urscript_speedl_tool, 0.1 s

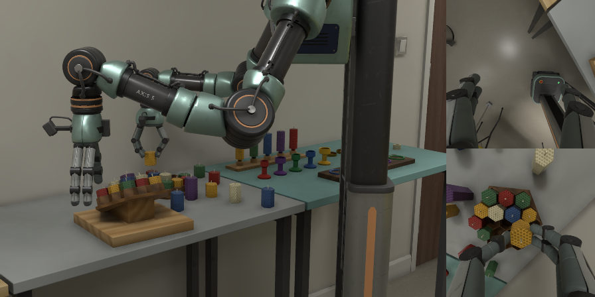R -229 483 2099, 1 100 -1, -98 1 17, 29, tips 0 -23 145, 12 23 146, -12 23 146. L -256 360 1262, 0 100 0, 3 0 100, 126, tips 0 75 145, 12 -74 147, -12 -74 147. Base. Camera 608, 0 22 98, 100 -1 0

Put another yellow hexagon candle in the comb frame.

speedl(in_tool([-0.047, 0.093, 0.079, 0.00, 0.00, 0.39]), a=5) # right
rq_move(227) # right
set_thumb([0.000, 0.000, 0.000]) # right
set_index([0.000, 0.000, 0.000]) # right
set_middle([0.000, 0.000, 0.000]) # right
speedl(in_tool([0.000, 0.000, 0.000, 0.00, 0.00, 0.00]), a=5) # left
rq_move(0) # left
set_thumb([0.000, 0.000, 0.000]) # left
set_index([0.000, 0.000, 0.000]) # left
set_middle([0.000, 0.000, 0.000]) # left
set_base([0.000, 0.000, 0.00])
